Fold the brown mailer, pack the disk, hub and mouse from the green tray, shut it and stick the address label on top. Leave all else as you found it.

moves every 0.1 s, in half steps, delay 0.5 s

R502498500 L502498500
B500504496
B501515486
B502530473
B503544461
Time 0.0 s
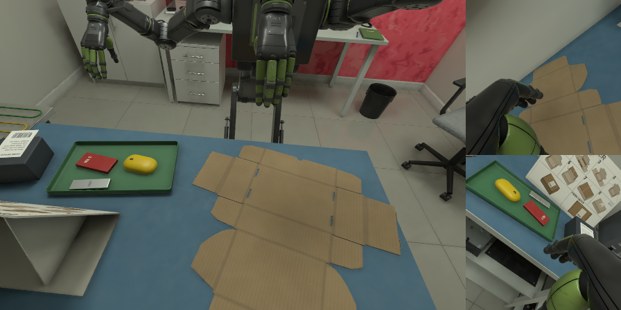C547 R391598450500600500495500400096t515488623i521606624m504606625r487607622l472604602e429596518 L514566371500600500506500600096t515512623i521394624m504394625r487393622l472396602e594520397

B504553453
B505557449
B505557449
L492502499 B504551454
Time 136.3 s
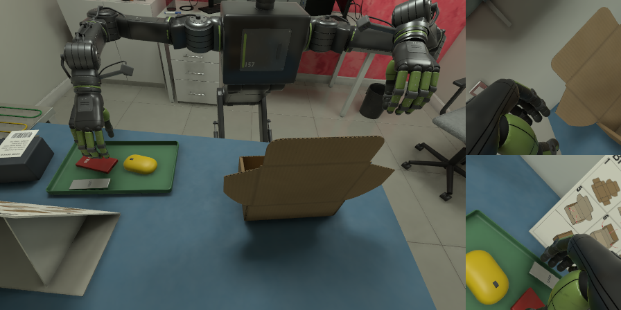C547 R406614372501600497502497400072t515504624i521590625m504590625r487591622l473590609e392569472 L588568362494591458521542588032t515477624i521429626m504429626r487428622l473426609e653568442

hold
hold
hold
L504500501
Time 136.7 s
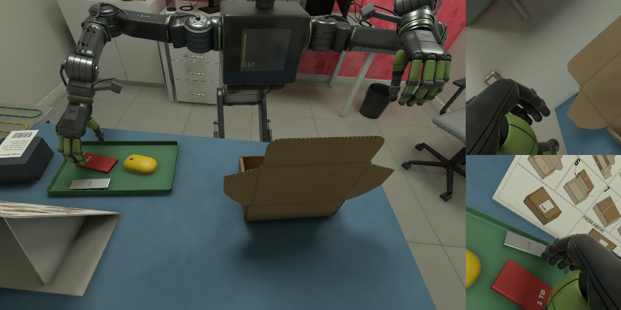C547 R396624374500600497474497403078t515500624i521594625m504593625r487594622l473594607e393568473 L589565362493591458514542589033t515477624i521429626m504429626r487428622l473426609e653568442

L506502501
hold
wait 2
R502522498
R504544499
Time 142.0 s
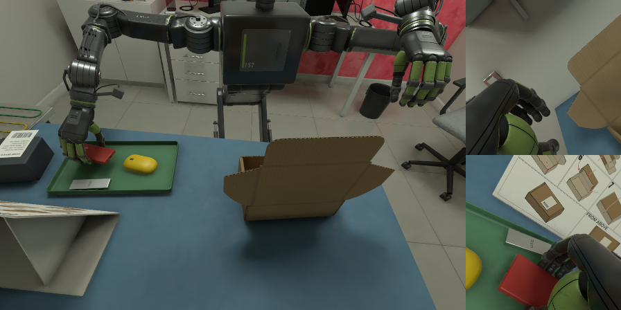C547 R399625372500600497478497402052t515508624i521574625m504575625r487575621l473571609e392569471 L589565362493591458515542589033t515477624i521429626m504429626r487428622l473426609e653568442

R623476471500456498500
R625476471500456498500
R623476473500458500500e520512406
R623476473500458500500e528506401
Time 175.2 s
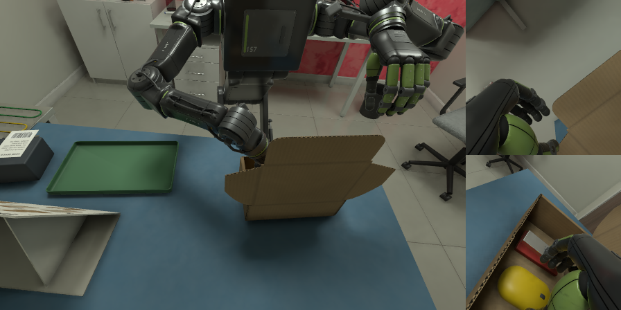C547 R527622350503600497600497504064t515506624i521586625m504586625r487586622l473589609e443582393 L565560345498590456503544590034t515478624i521428626m504428626r487427622l473426609e635554416

R458502498478498499500t500503500i500495500m500495500r500496500l500495500 L466490481
R488500500492498499500
Rt500501500i500499500m500499500
Rt500505499i500497499m500498499
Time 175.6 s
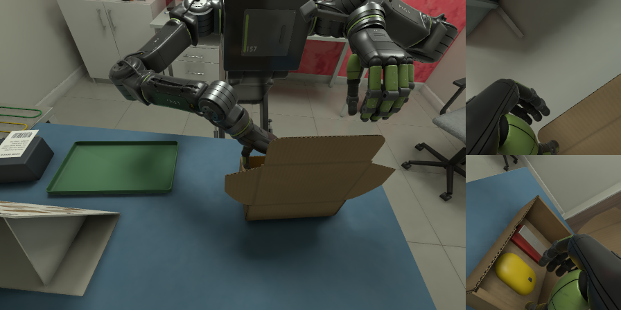C547 R514613349505596473600496505047t515516624i521578625m504578626r487578622l472581609e426579401 L551557336502589454496546589035t514479624i521428626m504428626r487427622l473426609e616550404

R502498502t500501500i500499500m500499500
Rt500506499i500496499m500498499
R498498502t500499501i500501501m500501501 L497496504
R498498502m500501500 L499496506
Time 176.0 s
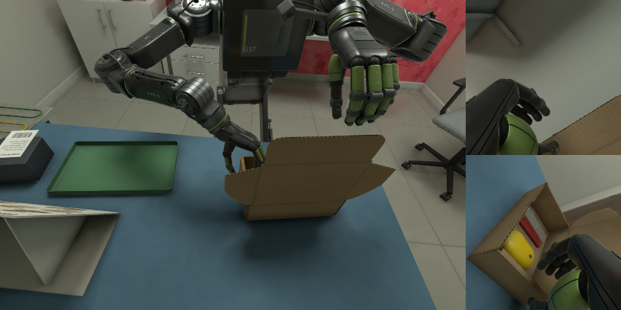C547 R506614348506591459600496507038t515520624i521573625m504573626r487574622l472576609e420579406 L544555332504588453494547588035t514479624i521428626m504428626r487427622l473426609e611549402

L501496504
Ri500501500
hold
hold
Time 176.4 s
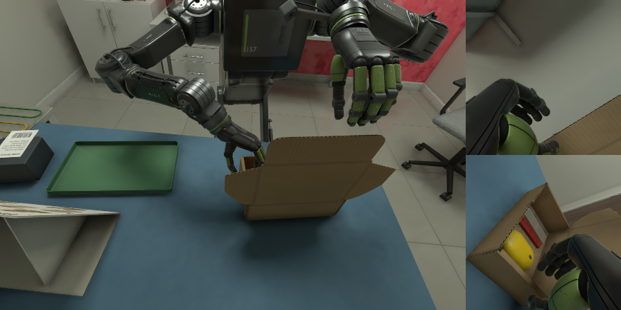C547 R507614348506591460600497507032t515523624i521570625m504571625r487573622l472575609e420579406 L545555332503588453494547588035t514479624i521428626m504428626r487427622l473426609e611549402

R505520493488502498500t500504499i500497500r500497500l500497500 L492522501492500499500t501499500r500501500
R507542483476504497500t501512498i500494499m500498500r500495500l500495500 L482548497484502500500i500501500m500501500r500502500l499502500e499530496
R505550479472504496500t500507499i500497499m500499500r500496500 L479560495482502499500t501494499i500504499m500503499e497534495
R505548477472504496500t501517496i500492498m500495499r500496500l500496500 L482552495482502499500t500495500i500506500m500506500r500505500l500503500
R507550479472504496500t499498501i500498501m500495500 L488532500486502500500t500496500i500505500m500506500r500506500l500505500
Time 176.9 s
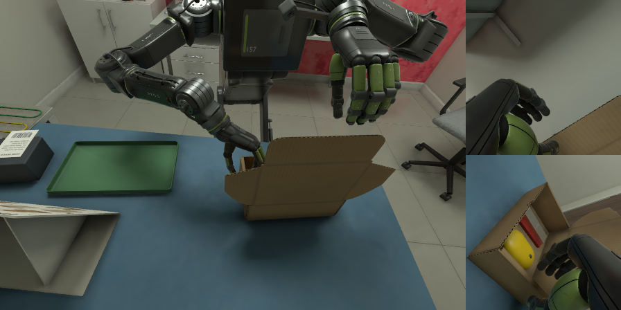C547 R506614348506591460600497507037t515521625i521572626m504573625r487573622l472575609e420579406 L545555332503588453494547588035t514479624i521428626m504428626r487427622l473426609e611549402

R509546481474504496500t499498501r500496500l500496500 L497510504488500498500t500497500i500504500m500505500r500506500l500505500
R505534491482502497500i500499501m500496501 L501500504490500499500t500496500i500506500m500506500r500506500l500505500
R502522500t501503500m500499500r500495500l500495500 L501500504492500501500m500506500r500506500l500506500
R500516502t502518495i500490497m500496498r500496500l500496500 L501498504492500501500t500496500i500505500m500506500r500506500l500506500
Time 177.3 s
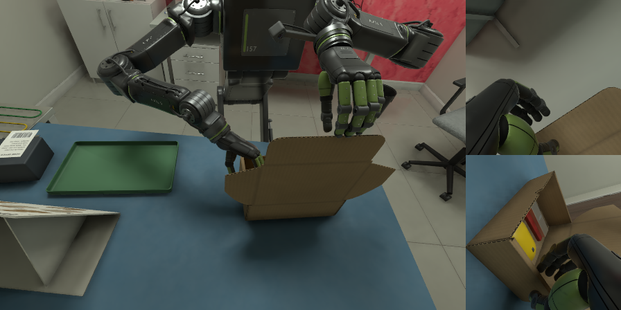C547 R507623343507584445600495505025t515530623i521568625m504571625r487569622l472571609e420586409 L541565331504583444495556583030t515475624i521431625m504430625r487429622l472428609e611556401

R502514502t500503501i500495500m500495500r500495500l500495500 L502500502490500499500t500496500i500506500m500506500r500506500l500501500
R502510502t499495502m500496501r500495500l500495500 L502502502490500499500t500496500i500506500m499506500r500506500l500499500
Rt500494501i500504501m500497501 L502502502492500501500t499496500i500506500m499506500r500506499
Rt500501500i500501500m500498500 L502500502492500501500t500499500i500503499m500501499r500507499l500501500
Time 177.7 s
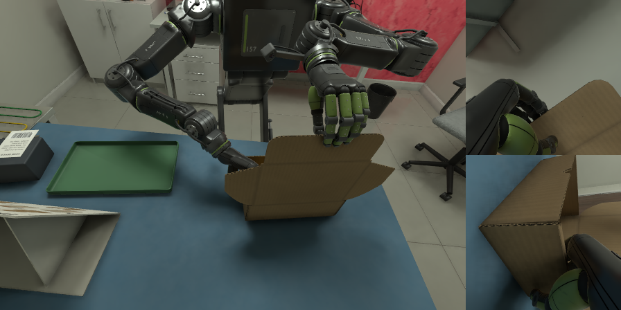C547 R508632339507574433600494504020t515530624i521565625m504566625r487565622l472567609e420591412 L540567331504578437496563577018t515471624i521437626m504438626r487437622l472433609e611558401

Rt502520494i499491497m500496498r500497499 L503502505488500498500t501483494i499510496m501504497r501503499l500502499
Rt504534485i499482493m500492496r501495498 L502508512472500498500t504468485i499518492m501507496r501504498l501503499
Rt506539478i499479491m500491495r501494498l500497500 L501514524456498498500t505459477i498521489m501510494r501506497l501503499e509534505
Rt505535481i499484493m501493497l501497499 L499520534456500498500t505462479m500509495l500502500e503536505
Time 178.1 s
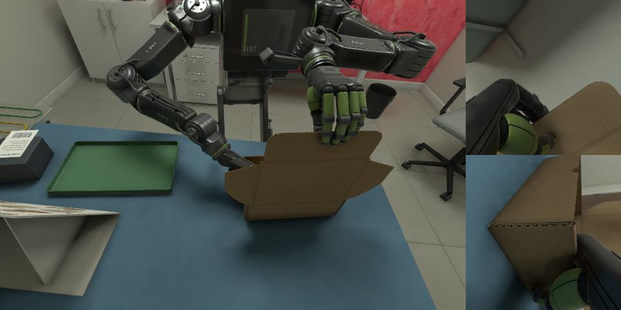C547 R508633339507574433600493504012t515534624i521559625m504561625r487560622l472561609e421592412 L540567331504573432496568573008t516467624i521443626m504444626r487443622l472436610e611560401

Rt505533483 L499526538464500497500i496519491m500510495e501534504
Rt504531485i500486494m501494498l501497499 L499532538474500498500r501506497l500502500
Rt504527487i502487495m500495498r500495498l501498500 L499532536484500500500t505466481r501507497l501503500
Rt503524490i502490497m500497499 L499538532490500499500t505468482i497520490m501512493
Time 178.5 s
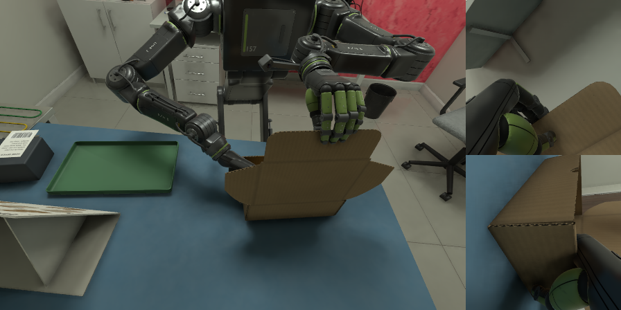C547 R508633339507575434600494504004t515537624i520555624m504557624r488558622l472560609e421592411 L540568332505561421496579561002t516464623i523446625m505448624r488446622l473437609e613565402

Rt503520492i500492497m500498499r500496499 L500542528
Rt502517493i499493497l500498499 L501548522500498500500t504471484r502509496l500502500e496522501
Rt502514495i499495498m500499500r501497499 L502548516
Rt502513496i500496499r501496499 L503532507t505468482r501506497
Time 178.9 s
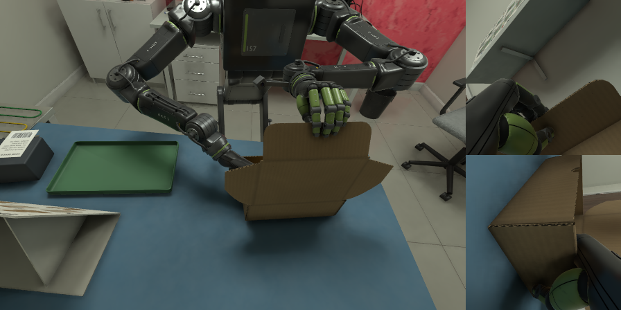C547 R508633339507575434600494504004t515537624i519555624m505557624r488558622l472559609e421592411 L539572340505541409498591541000t516459622i522447624m504447625r487446622l472438609e613571403

Rt502516494i500494498l501499500
Rt502517494m500498499 Lt505466481i497518491r501504498l500502500
L502512498
Rt501512496i500496498m500499499r500497499 L502510498t503474488i498514494m503510495r501503499l500501500
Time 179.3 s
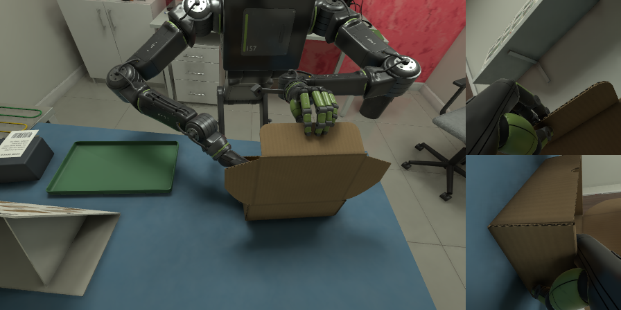C547 R508633339507575434600494504005t515536624i521555624m505557624r487558622l472559609e421592411 L539579346506536407498593536000t516460622i522448624m502448624r487448621l473441609e612576403

R500504500t500504499i500499500m500499500r500499500l500499500 L502494498512498502500t501491497i499505498m501503499r500501500l500499500
R500500500t500499500i500501500m500501500r500501500l500501500 L502478498520498503500t500501500i499499500m499499500r499499500l500497500
R498496502t500497500i500503500m500504500r500504500l500503500 L505468495522500503500t499503500i499497500m499496500r499497500l500495500
R498492500t500500499i500501500m500501500r500501500l500501500 L509464491520500501500t499500500i500499500m499499500r500500499l500499500
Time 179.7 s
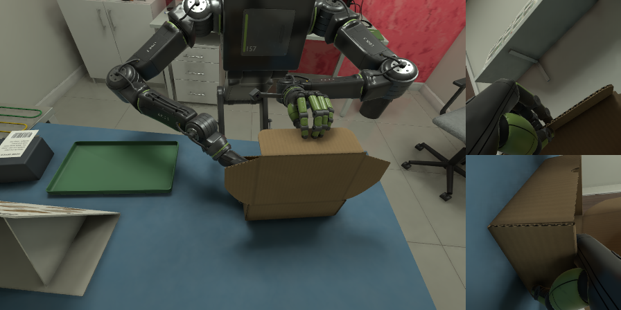C547 R508633339507575434600494504005t515536624i521556624m505557624r488558622l473559609e421592411 L539580347506536407498593536000t516461623i522448624m502447624r488449621l473443609e612576403

R500490500t500498500i500502500m500502500r500502500l500503500 L514462488520498501500t500502500i500499500m499498500r500498500l500498500e510468499
R499484504504500501500t500494500i500506500m500505500r500507500l500508500 L521458491520500503500t500507500i500493500m499492500r499490500l500493500e518464505
R498460516525502506500i500508500r500507499 L551446507526506502500t500510501i499489501m501488501r500487501l500492500e561454527
R496436528551506513500i500506501m500505501 L581440526532512505500t499505501i499492501m501493501r500494500l500495500e598450552
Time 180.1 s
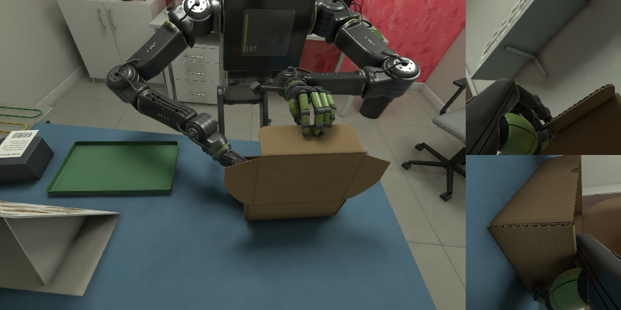C547 R508633339507575434600494504009t515534624i521557625m505559624r487559622l473560609e421592411 L539577347506545411497589545001t516463623i522446625m502446624r487447621l473441609e613574403

R499424534562506517500 L601466529529508526500t499505501i499493501m502494501r501493500l499495500e605478572
R497428538561510515500t500499500 L608500520525500548500t500504500i499495500m502496500r501495500l499495500e597516585
R485442532534530505500 L608520509524496556500t500504500m501496500e589524596
R470462528507552497500t500498501i500501500m499501500r500501500l500501500 L606532507524494556500t500504500i500496500m501497500r500497500l500497500
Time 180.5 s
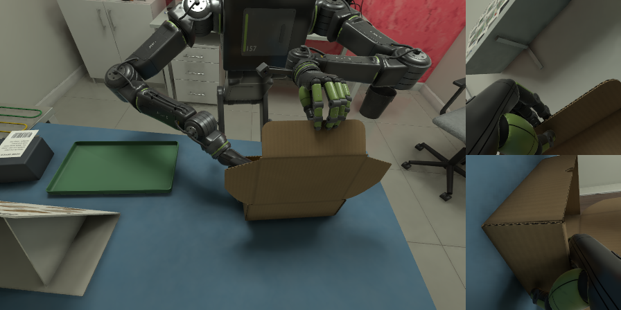C547 R507629340505580440600495503019t515529624i521563625m505564624r487565622l473567609e421588410 L545569345504560420497580560015t516469623i522440625m501438624r486438621l473434609e620565405

R460472527493564495500 L602536507524494556500
R462472525489566494500i500502500m500502500r500501500l500501500 L597538500526494556500t500502500i500497500m500498500r500498500l500498500
R467472520487566494500l500501500 L578544475526492558500
R468474512489564492500t500499500r500501500l500502500 L554552447524492558500t500502500i500498500m500498500r500498500l500498500
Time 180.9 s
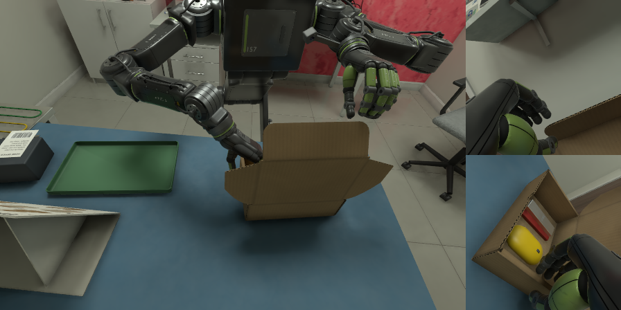C547 R505616348493596474599504490023t515528624i521566626m505566625r487567622l473569609e424578403 L567567349482573434478562575027t515474624i521432625m504432625r488431621l472428609e641565424

R472474500496560483500m500501500l500501500 L533560424524492556500m500498500
R473472490502554472500i500501500m500501500r500501500l500501500 L518558420523494552500e482520467
R477470479506546460500t500499500r500501500 L507536449514496532500
R482470471509540451500t500498500i500501500m500501500r500501500l500501500
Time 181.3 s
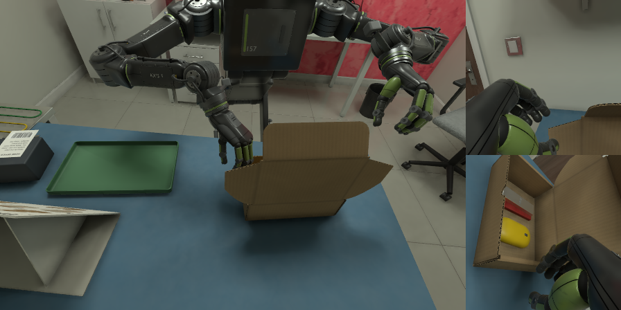C547 R497609353484594471583497445027t515526625i521568626m504568625r487568622l473570609e416576409 L586576349453571447453532583033t515477624i521429625m504429625r488429621l472426609e653569444

R485468465512538447500i500501500r500501500l500501500e483502520
R487470462510536447500i500501500m500501500r500501500l500502500e488502516 L497498504
R488472458510536447500i500501500m500501500r500501500
R488474458512538445500t500499500i500501500m500502500r500502500
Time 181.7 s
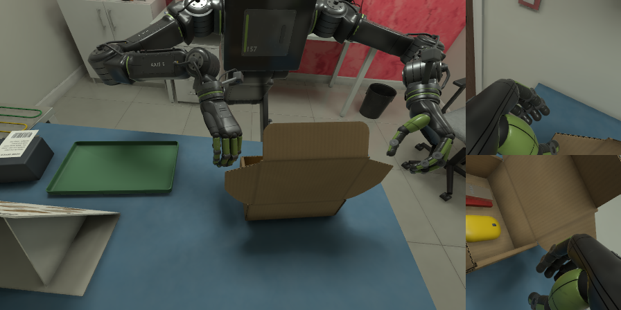C547 R492605352490596475556485419029t515525625i521569626m504569625r487569622l473571609e414577411 L590587334433558454444501583036t515478624i521428625m504427625r487427621l472425609e651572441

R490474460510538445500i500501500m500501500r500501500
R489474462510538447500t500498500i500502500m500501500r500501500l500501500
R491476464510538447500m500501500
R491476462510538447500r500501500l500502500
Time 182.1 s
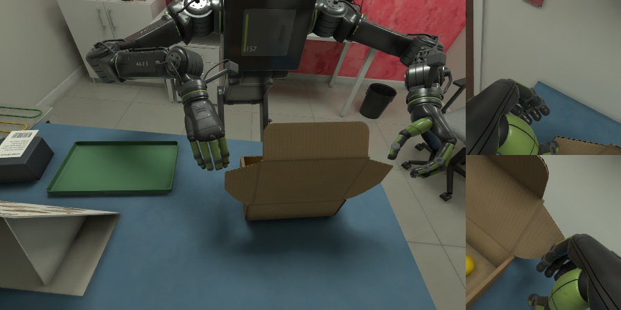C547 R490598344523596481523476406031t515523625i521570626m504570625r487570622l473573609e411578415 L590587334432557454444500583036t515478624i521427625m504427625r487427621l472425609e651573440

R491476462510538447500m500501500
R493478467509534451500e511518495
R497486481505522468500e507510497
Re504506499
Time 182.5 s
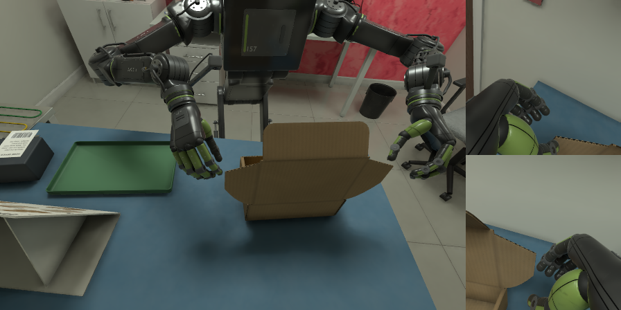C547 R489592334557578476482484403035t514522625i521572626m504572625r487572622l473574609e411582417 L590587334432557454444500583036t515478624i521427625m504427625r487427621l472425609e651573440

L499496504
R500498502
R502498502t501502500i500498500m500499500r500498500l500498500 L495500503t500499500i500501500r500502500l500502500
R519504507m500498500 L481504503t501493499i500504499m500501500
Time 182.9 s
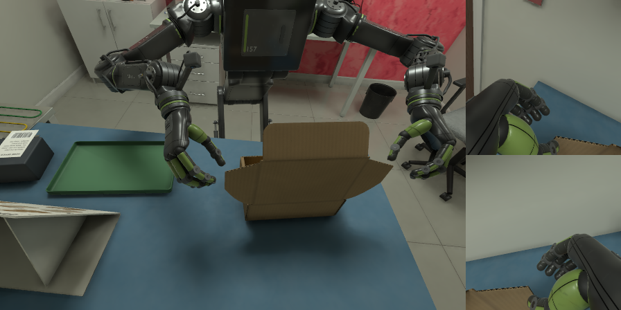C547 R488587326573558465457500410036t514522625i521572626m504572625r487573622l473575609e413586417 L590587334432558454444500583036t515478624i521427625m504427625r487427621l472425609e651573440

R537508511500498500500t500506500i500494500m500495500r500495500l500496500 L465508507t500496500i500505500m500504500r500504500l500505500
R543512512t500506500i500494500m500495500r500495500l500496500 L458512508500498500500t500496500i500505500m500505500r500505500l500505500
R541510510t500506500i500494500m500495500r500495500l500496500 L461512507t500498500i500504500m500505500l500505500
R525506508t500505500i500494500m500495500r500495500l500495500 L477506505t500497500i500505500m500505500r500505500l500505500
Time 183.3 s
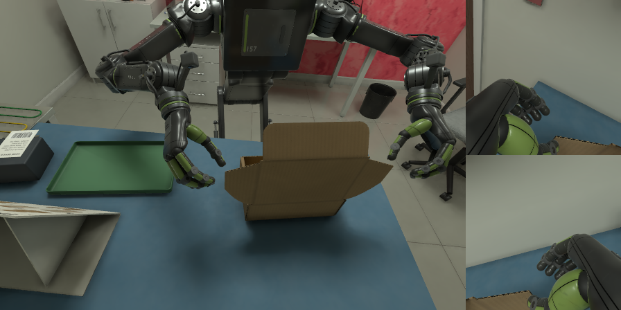C547 R488587326574557464456500410035t515522625i521572626m504572625r487572622l473575609e413587417 L590587334432557454444500583036t515478624i521428625m504427625r487428621l472425609e651573440

Rt500505500i500494500m500495500r500495500l500495500 L491500505i500504500m500505500r500504500l500505500
Rt500505500i500493500m500495500r501500500l500495500 Lt500497500i500504500m500505500r500505500l500505500
Rt500505500i500493500m500495500r500501500l500495500 Lt500497500i500505500m500505500r500499500l500505500
R502498502t500505500i500493500m500495500l500495500 Lt500497500i500505500m500505500l500505500
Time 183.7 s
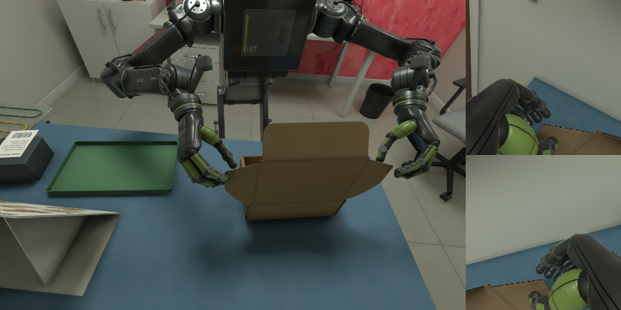C547 R497589328574557465457500410023t515528625i521565626m504567625r487567622l473570609e418590414 L582590335433557453443500582025t515473624i521434625m504432625r487433621l472431609e648576437

Rt500506500i500493500m500494500l500495500 Lt500497500i500505500m500505500l500505500
Rt500506499m500494499l500494500 Lt500497500i500505500m500499500l500505500
R499498504500502500500t500508497i500494498m500497498r500498499l500490500 L499498504500498500500t500497500i500505500m500498500l500505500
R503500510500516500500t503524489i499487494m500494496r501496499 L495500509500484500500t500497501i500505500l500505500
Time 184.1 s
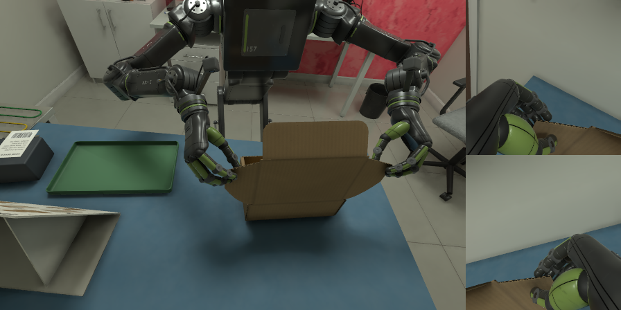C547 R498590328574557465457500410010t515534625i521557626m504560626r488565622l473564609e418591414 L581590335433557453443500582016t515470624i521439625m504438625r487436622l472437609e648576436

R505500519500530500500t505537479i498480489m501490494r501495498 L492500517500470500500t500496499i500503499m500503499r500501500l500503500
R507500523500536500500t506540476i497479488m501488494r501495498 L489498523500464500500t502482493i499510495m500508497r500502499
R508498525500538500500t507537478r500494498e538518477 L486500524500464500500t504469484i498517491m501511495r501504499
R512500532502538500500i498477488m500487494 L482500528500462500500t505465480i498519490m501512495r501506498
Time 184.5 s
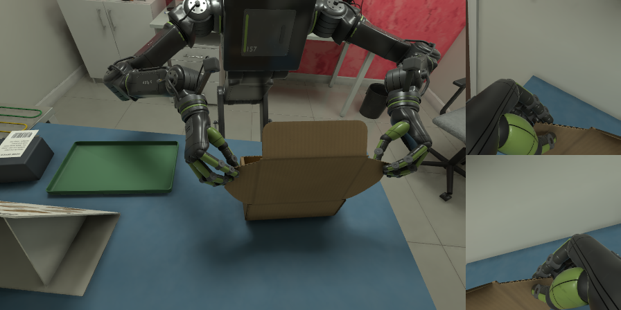C547 R498590328574557464457500410002t515537625i521552626m504557626r487565622l473556610e418591414 L581590335433557453443500582009t515466624i521445626m504439626r487434622l472444609e648576436

R513502536500538500500 L477500533500462500500t505468482m501512495e464516456
R519504537500536500500t507535479 L473502535498466500500t505469482i495519490m500513494l500501500
R523504536500532498500 L471504530498468502500i496521489m500514494l500502500
R525506534498530498500 L468506528498470502500t506469483i497522489
